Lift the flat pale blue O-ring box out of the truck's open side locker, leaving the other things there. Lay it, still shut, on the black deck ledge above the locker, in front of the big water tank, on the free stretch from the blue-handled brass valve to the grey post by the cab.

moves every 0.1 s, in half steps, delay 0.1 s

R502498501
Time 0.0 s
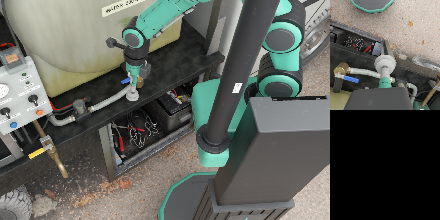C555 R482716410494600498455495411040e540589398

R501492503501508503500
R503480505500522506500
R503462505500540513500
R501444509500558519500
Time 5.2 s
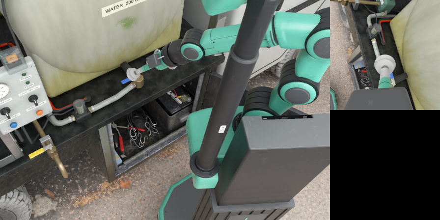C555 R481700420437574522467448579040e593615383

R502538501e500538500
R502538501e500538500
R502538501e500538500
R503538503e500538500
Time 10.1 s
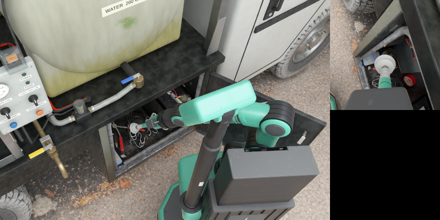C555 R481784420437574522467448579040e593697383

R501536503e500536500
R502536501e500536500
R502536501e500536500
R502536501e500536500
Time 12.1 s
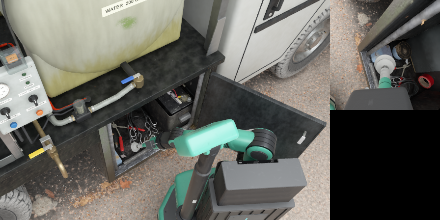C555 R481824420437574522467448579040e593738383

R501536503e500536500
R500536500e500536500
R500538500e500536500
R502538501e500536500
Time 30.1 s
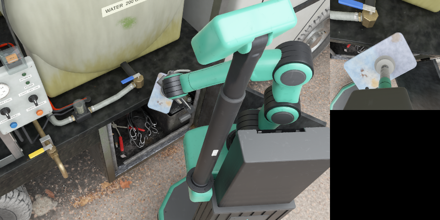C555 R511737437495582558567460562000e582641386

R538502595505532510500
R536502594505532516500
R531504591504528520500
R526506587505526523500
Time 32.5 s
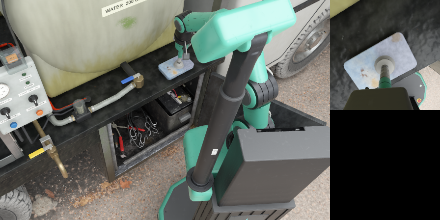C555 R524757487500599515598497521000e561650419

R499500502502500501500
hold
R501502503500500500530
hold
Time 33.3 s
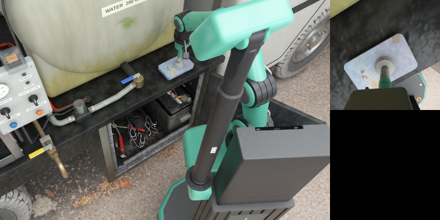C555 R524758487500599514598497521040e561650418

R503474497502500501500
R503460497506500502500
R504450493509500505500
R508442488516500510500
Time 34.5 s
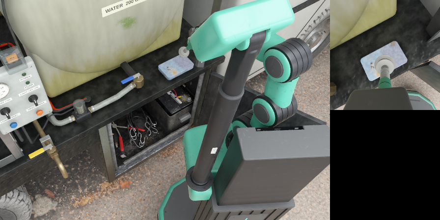C555 R527731481481584550597508524040e581640386

R503496499502500501500
hold
hold
hold
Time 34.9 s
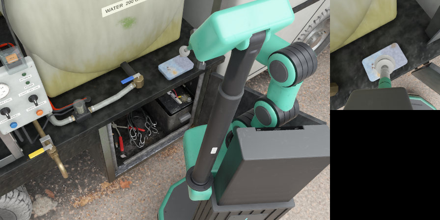C555 R528730480480583552597509524040e583640384

hold
R504500501
R508498503
hold
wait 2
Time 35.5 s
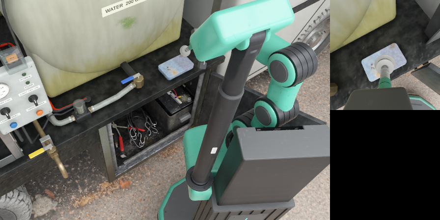C555 R528730480480583552597509524040e583640384

hold
hold
hold
hold
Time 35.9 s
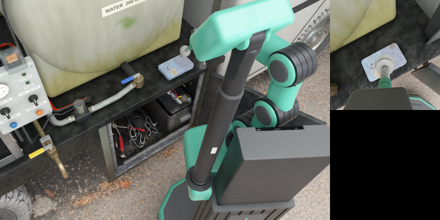C555 R528730480480583552597509524040e583640384

hold
hold
hold
hold
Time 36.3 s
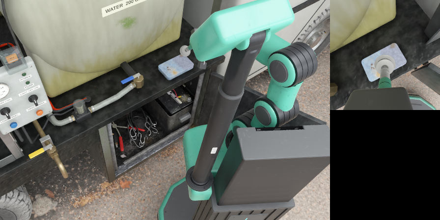C555 R528730480480583552597509524040e583640384

done
